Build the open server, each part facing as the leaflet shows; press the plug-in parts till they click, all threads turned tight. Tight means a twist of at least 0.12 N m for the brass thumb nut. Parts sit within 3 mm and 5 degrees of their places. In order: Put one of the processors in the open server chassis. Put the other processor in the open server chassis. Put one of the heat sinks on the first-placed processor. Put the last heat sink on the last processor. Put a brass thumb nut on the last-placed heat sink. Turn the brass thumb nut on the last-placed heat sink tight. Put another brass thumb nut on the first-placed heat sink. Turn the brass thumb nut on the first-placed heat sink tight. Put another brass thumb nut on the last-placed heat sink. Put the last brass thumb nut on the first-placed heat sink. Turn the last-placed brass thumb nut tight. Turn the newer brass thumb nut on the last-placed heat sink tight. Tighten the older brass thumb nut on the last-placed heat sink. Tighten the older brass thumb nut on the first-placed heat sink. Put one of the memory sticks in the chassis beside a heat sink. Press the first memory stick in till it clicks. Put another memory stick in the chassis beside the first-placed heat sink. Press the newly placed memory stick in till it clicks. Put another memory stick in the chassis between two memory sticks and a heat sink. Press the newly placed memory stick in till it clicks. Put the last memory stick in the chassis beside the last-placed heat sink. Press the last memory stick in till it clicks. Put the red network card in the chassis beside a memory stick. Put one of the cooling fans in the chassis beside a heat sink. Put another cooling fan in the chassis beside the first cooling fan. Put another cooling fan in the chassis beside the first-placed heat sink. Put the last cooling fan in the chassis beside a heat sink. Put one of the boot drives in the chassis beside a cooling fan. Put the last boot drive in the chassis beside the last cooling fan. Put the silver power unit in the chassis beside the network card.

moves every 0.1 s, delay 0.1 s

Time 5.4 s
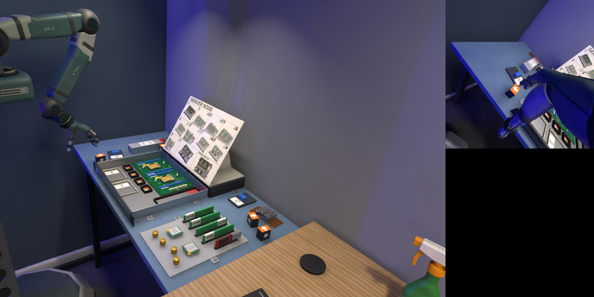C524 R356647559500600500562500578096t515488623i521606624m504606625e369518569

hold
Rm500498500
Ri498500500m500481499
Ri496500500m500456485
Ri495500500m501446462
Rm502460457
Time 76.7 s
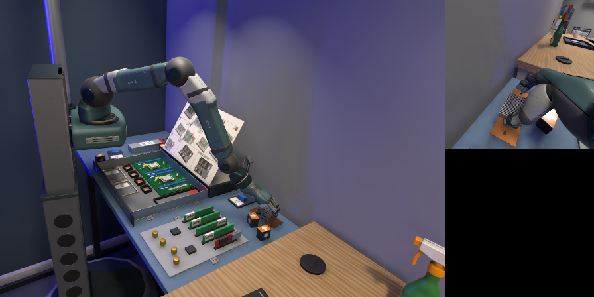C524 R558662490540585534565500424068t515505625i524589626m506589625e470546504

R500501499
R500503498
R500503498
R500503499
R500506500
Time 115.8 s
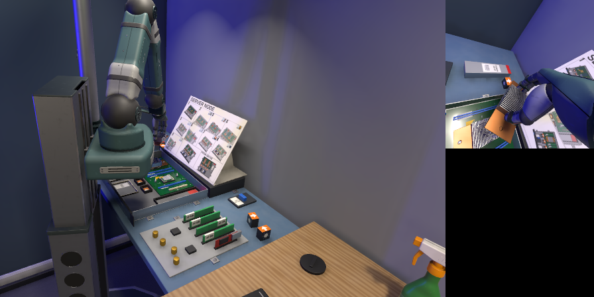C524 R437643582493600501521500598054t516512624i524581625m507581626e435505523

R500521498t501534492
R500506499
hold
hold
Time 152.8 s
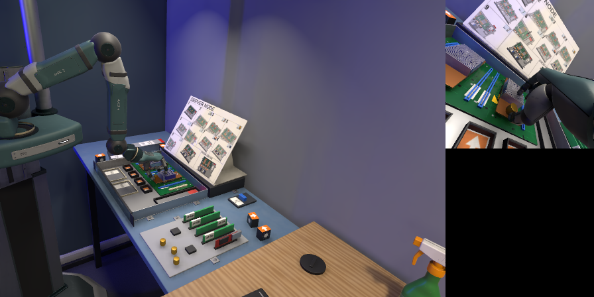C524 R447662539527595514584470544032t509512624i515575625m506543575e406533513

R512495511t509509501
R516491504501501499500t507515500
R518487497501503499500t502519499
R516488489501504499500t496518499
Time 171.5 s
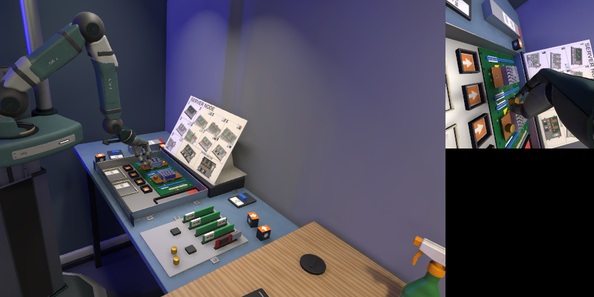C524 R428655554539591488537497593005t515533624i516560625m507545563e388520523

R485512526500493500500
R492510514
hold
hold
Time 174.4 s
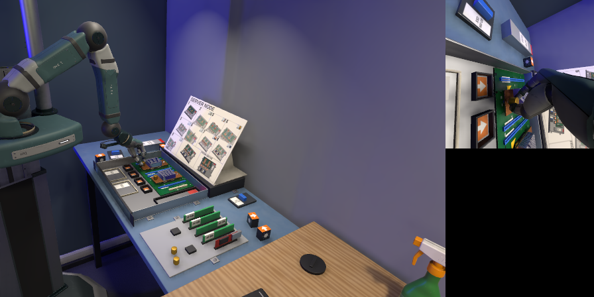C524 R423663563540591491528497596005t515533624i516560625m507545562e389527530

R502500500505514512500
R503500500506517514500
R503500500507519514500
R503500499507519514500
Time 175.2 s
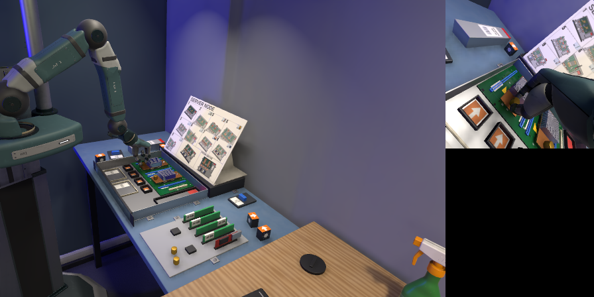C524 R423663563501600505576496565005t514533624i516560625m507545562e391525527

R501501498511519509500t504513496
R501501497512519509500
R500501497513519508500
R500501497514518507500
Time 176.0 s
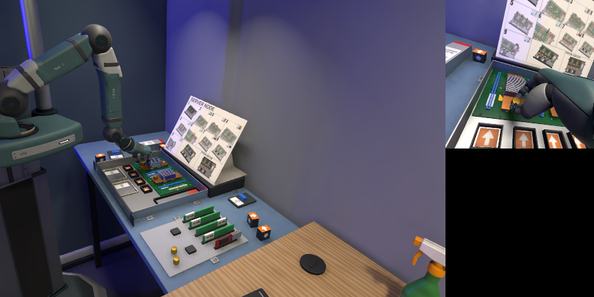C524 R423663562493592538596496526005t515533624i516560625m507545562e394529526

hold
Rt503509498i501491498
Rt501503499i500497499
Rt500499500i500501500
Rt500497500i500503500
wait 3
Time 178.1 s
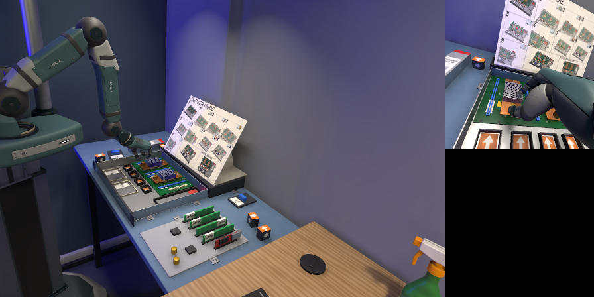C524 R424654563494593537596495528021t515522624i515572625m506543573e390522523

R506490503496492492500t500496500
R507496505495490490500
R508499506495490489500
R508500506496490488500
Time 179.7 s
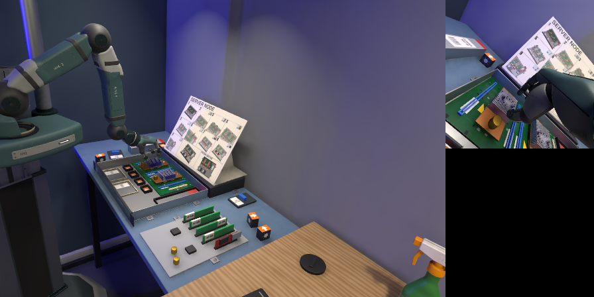C524 R433656567523595520571469563024t515519624i515574625m506543574e393528526

hold
R500502493500501500500
R501504487500502500500
R498507486500502500500
R493508488
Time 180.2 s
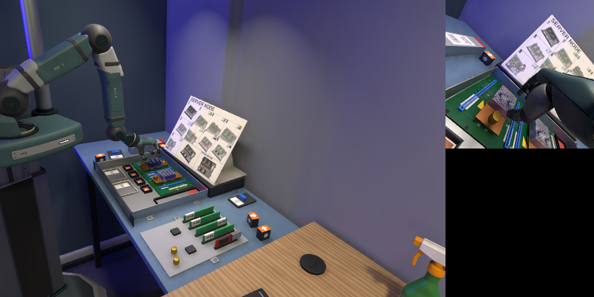C524 R434657564523595520572469562024t515519624i515574625m506543574e395529526

R488509494500499500500
R487509501500498500500
R487508508500497500500
R488505512500496500500
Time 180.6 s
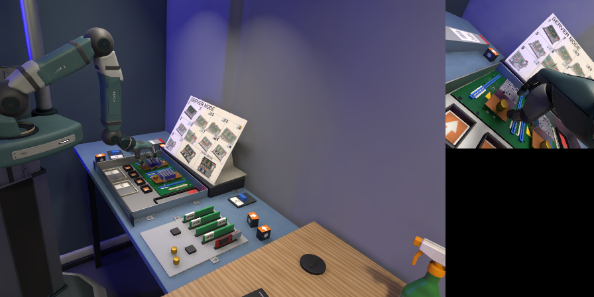C524 R429661562523595520571469563024t515519624i515574625m506543574e395532528

R491501515500496500500
R495499518500496500500
R502497517t508504501
R508494514t510510501
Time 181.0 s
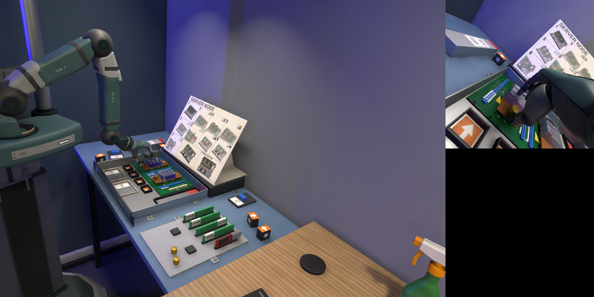C524 R425661568522595521568470567036t511508624i515574625m506543574e393532531

R515491508501502500500t507515500
R518487501501503499500t501517499
R516488493501504499500t497511499
R513493488500504500500t497501500
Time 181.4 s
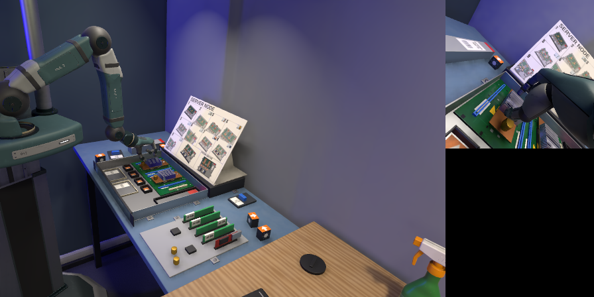C524 R431658570523595521569469565021t519523624i515574625m506543574e393529528

R508499485500504500500t497496500
R503503485500503500500t497495500
R497507486
R493508488
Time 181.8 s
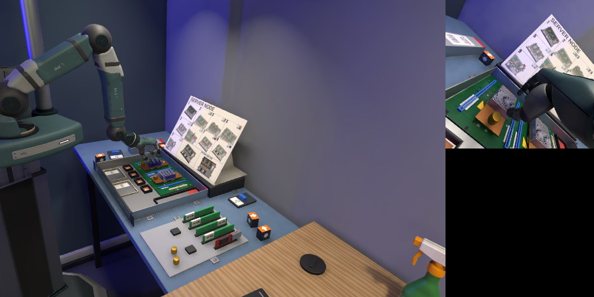C524 R433658563523595520573469561023t515520624i515574625m506543574e395529526

R489509494500499500500
R487509501500498500500
R487507507500497500500
R488505511500496500500
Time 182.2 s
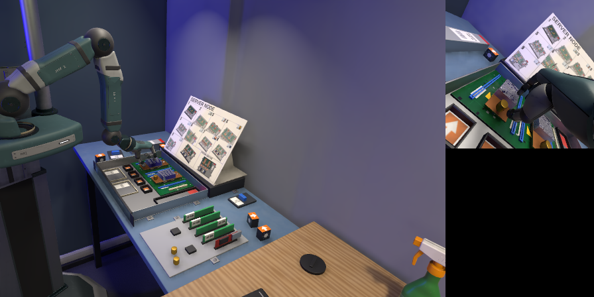C524 R428662563523595521571469563024t515520624i515574625m506543574e395532528

R491502516500496500500
R495499518500496500500
R502497517t509503501
R508495514t511509501
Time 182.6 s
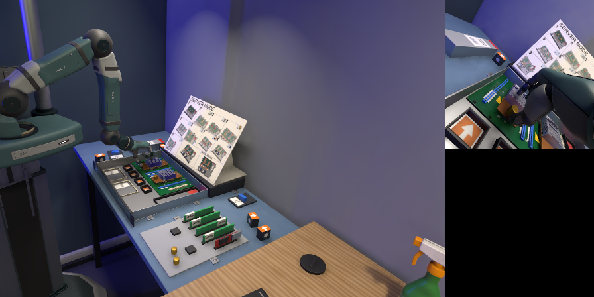C524 R425662568522595521568470567034t508510624i515574625m506543574e393532531

R514491509501501500500t510515500
R518488502501503499500t503518499
R517489493501504499500t498512499
R514492488501504500500t496502500
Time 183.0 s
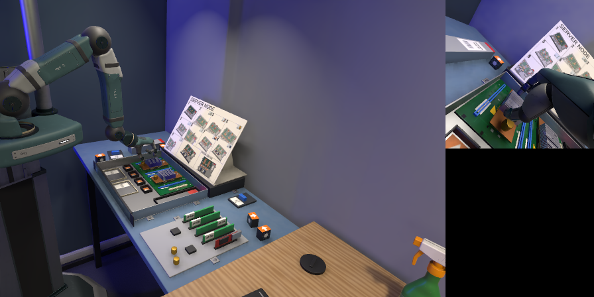C524 R431658570522595521569469565022t520522624i515574625m506543574e393529528

R508499485500504500500t496497500
R502504485500503500500t497496500
R497507486t498497500
R493508488t499498500
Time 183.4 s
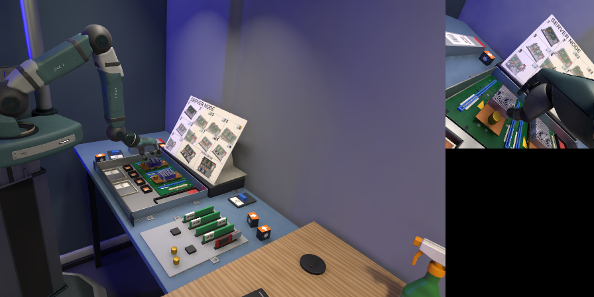C524 R433658564523595520573469561023t516521624i515574625m506543574e395529526

R489509494500499500500
R487509501500498500500
R487507507500496500500
R488505511500496500500
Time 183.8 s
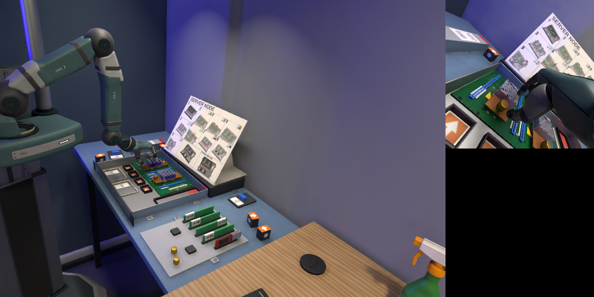C524 R428662562523595521571469563024t515519624i515574625m506543574e395533528

R491501516500496500500
R495499518500496500500
R502497517t507505500
R509494514t508510500
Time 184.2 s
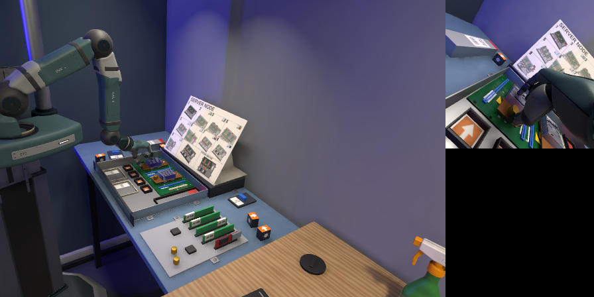C524 R425662568522595521568470567034t511510624i515574625m506543574e393532531

R515490508501502500500t505514500
R517487500501503500500t500515499
R516489492500503500500t497509499
R513492489500504499500t497500500
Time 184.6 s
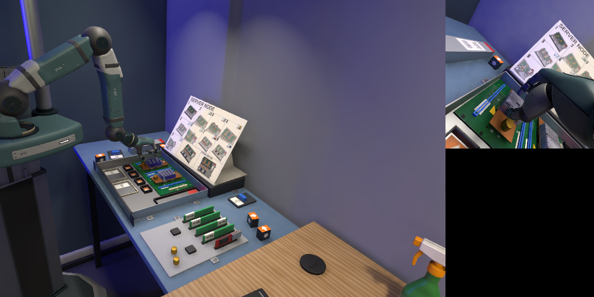C524 R431658570522595521570469565021t518523624i515574625m506543574e393529528

R508497492t497496500
R503499497500501500500t498495500
Rt499497500
hold
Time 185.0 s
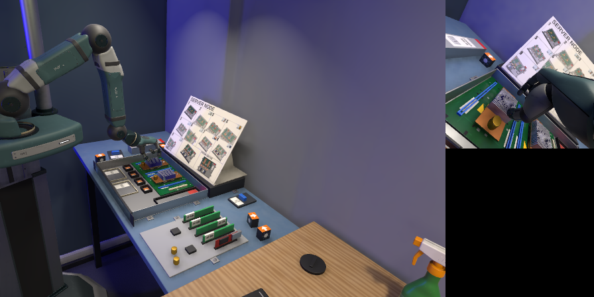C524 R434657567523595520571469563023t516520624i515574625m506543574e394528526

hold
hold
hold
R501502492500501500500
R500504485500502500500
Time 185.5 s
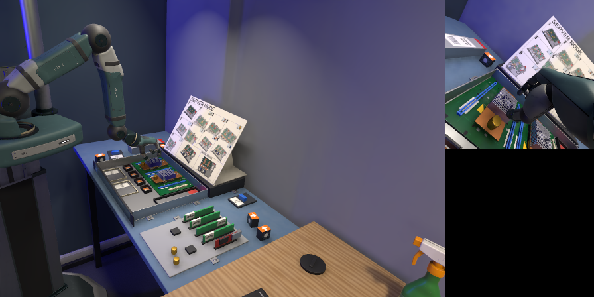C524 R434657566523595520572469562024t515520624i515574625m506543574e394528526

R497507485500502500500
R493508489
R489509494500499500500
R487509501500498500500
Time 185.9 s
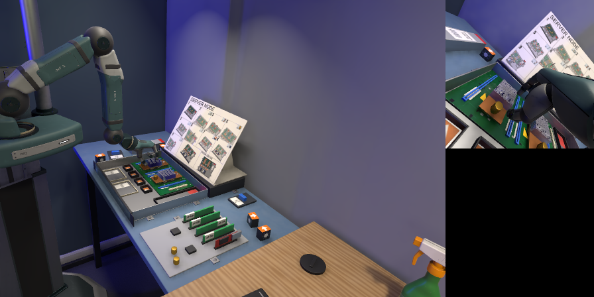C524 R431660561524595520573469562024t515520624i515574625m506543574e396531526

R487507507500497500500
R488505512500496500500
R491501515500496500500
R495499517500496500500
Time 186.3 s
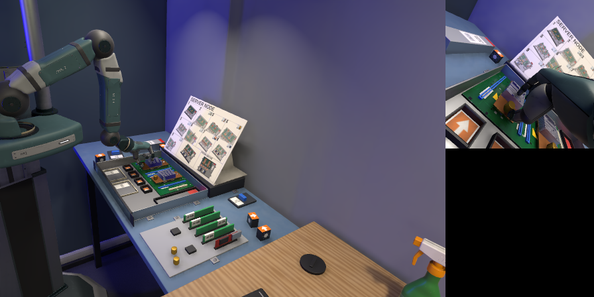C524 R426662566522595521569470566029t508515624i515574625m506543574e394533530

R502497517t507503501
R508495514501500500500t510508501
R514491509501502500500t510515500
R519487503501503499500t507521500
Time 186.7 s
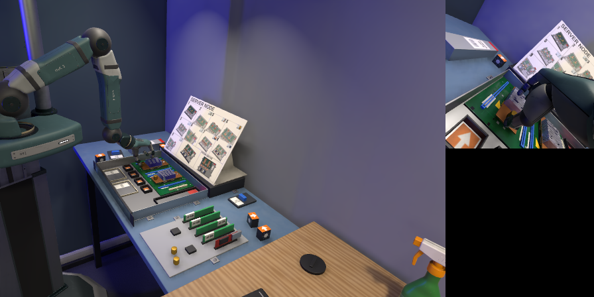C524 R428660569521596520569471566040t520504625i515574625m506543574e393531530

R519487496501504499500t499525499
R517491489501504499500t495521498
R509499485500503500500t493505499
R502503485500503500500t495495500
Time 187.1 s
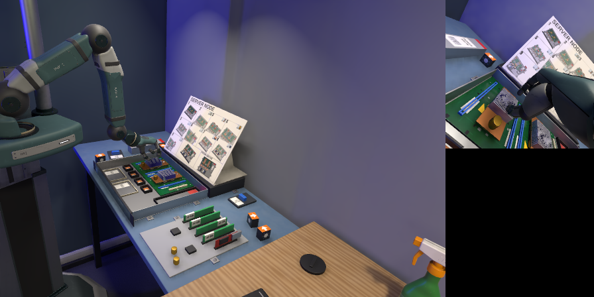C524 R434657565523595520572469562016t520528624i515574625m506543574e394528526

R496506486t495492501
R492508489
R489510494500499500500t499497500
R487509501500498500500
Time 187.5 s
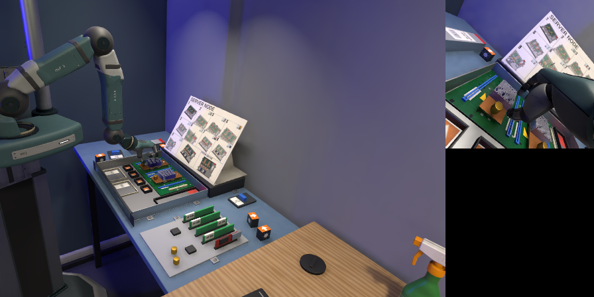C524 R431660561523595520573469561023t515520624i515574625m506543574e396531526

R487507507500496500500
R488505512500496500500
R492502515500496500500
R495499517500496500500
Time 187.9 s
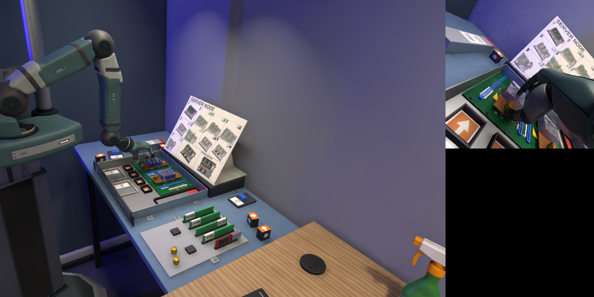C524 R426662565522595521569469565027t509517624i515574625m506543574e394533530

R501497517t507503501
R508495514t510508501
R515491509501501500500t511514500
R519487503501503499500t507520499
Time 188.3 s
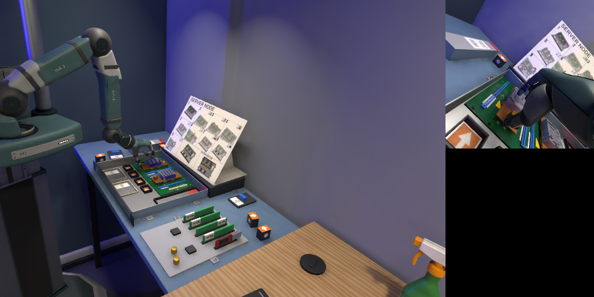C524 R428660569521596520569470567039t521504625i515574625m506543574e393531530

R519487496501504499500t499524499
R516492488501504499500t492518498
R508499485500504500500t494502500
R502503485500503500500t495494501
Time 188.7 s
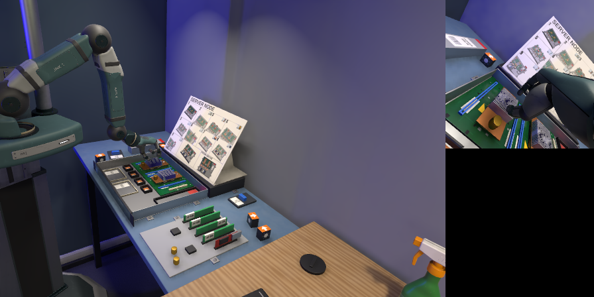C524 R434657565523595520572469562017t519527623i515574625m506543574e394529526

R497506486
R493508488t498495500
R489510494500499500500
R487509501500498500500
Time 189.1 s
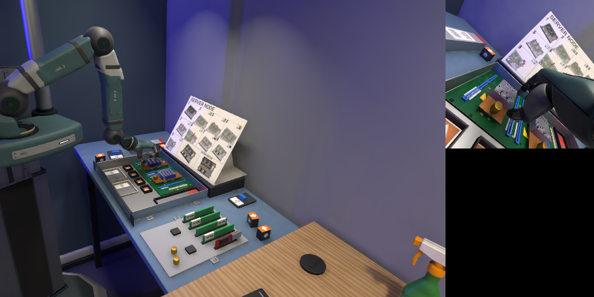C524 R431660561524595520573469561024t515520624i515574625m506543574e396531526

R487507508500497500500
R488505512500496500500
R491501515500496500500
R495499517500496500500
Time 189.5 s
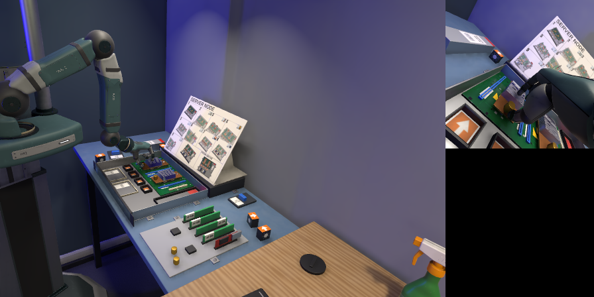C524 R426662565522595521569469565027t509516624i515575625m506543574e394533530

R501497516t507503501
R508495514t511509501
R514491509501501500500t511514500
R519487503501503499500t508521499
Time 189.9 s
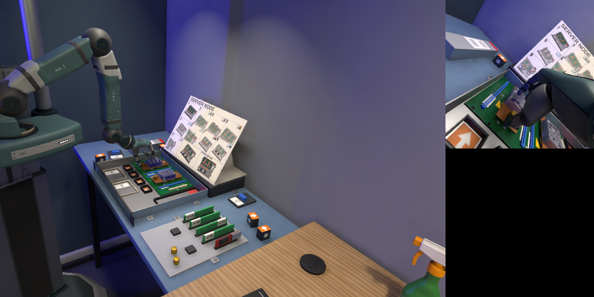C524 R428660569522595521569470566038t524506625i515574625m506543574e393531530

R520488496501504499500t499524499
R516491489501504499500t493520498
R508498485500503500500t494503500
R502503485500503500500t495494500
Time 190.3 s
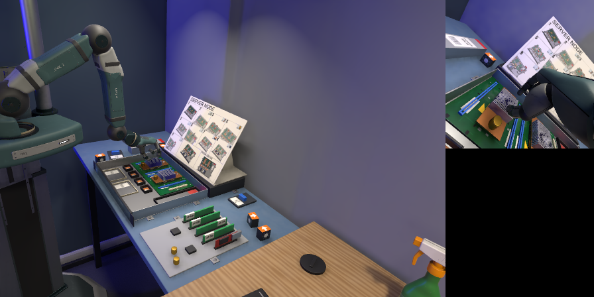C524 R434657565523595520572469562016t519528623i515574625m506543574e394529526

R497507486t496492501
R493509488
R489509494500499500500
R487509501500498500500
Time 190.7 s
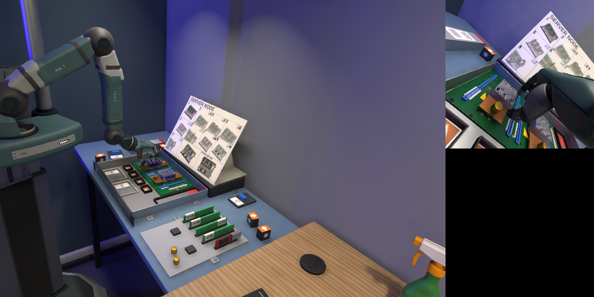C524 R431660561524595520573469561024t515520624i515574625m506543574e396531526

R487507508500497500500
R488505512500496500500
R491501515500496500500
R494499517500496500500
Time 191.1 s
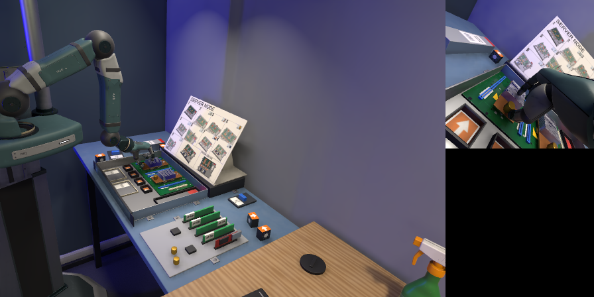C524 R426662565523595521569469565027t508517624i515575625m506543574e394533530

R501497517t508502500
R508495514t511508500
R515491509501501500500t512514500
R519487503501503499500t507520500
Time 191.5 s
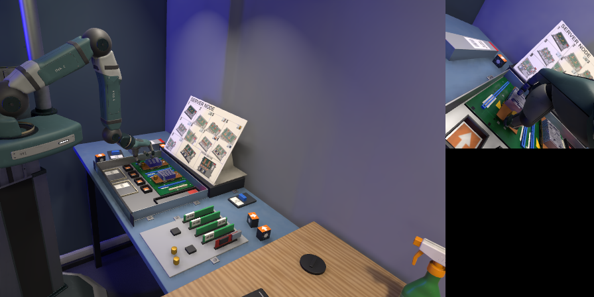C524 R428660570522595521568470566038t522505625i515574625m506543574e393531530

R519488495501504499500t498522499
R515492488500504500500t495515498
R508497485500504500500t494500500
R502501485t495494501
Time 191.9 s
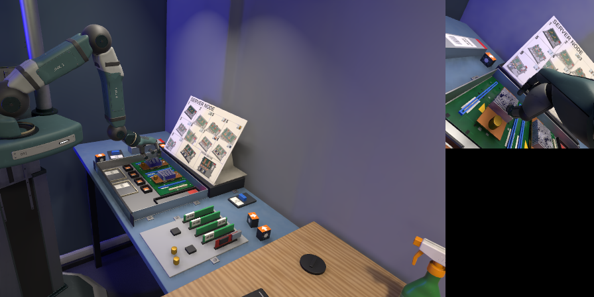C524 R434657566523595520572469562017t520526623i515574625m506543574e394528526

R497506486500502500500
R493510488t498496500
R489511494500499500500
R487510501500498500500
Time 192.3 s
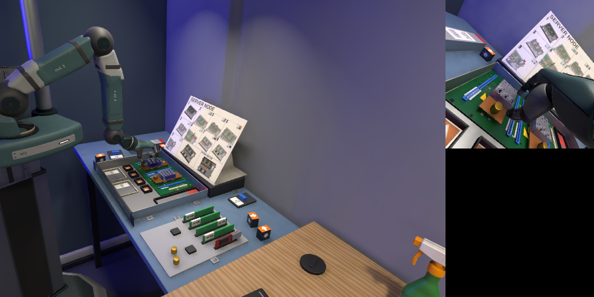C524 R431660561523595520573469561024t515520624i515574625m506543574e396531526

R487507507500496500500
R488505512500496500500
R491501515500496500500
R495499517500496500500
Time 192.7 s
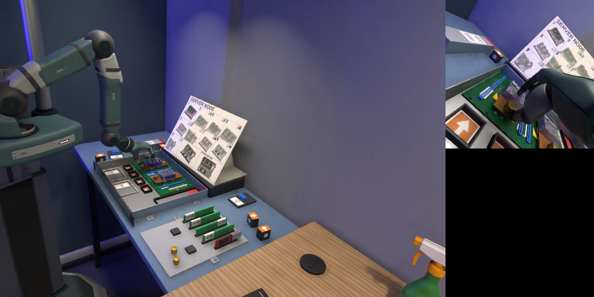C524 R426662565522595521569469565027t509516624i515575625m506543574e394533530

R502498517t507503501
R508495514t509509501
R514489509501501500500t510515500
R519484503501503499500t506521499
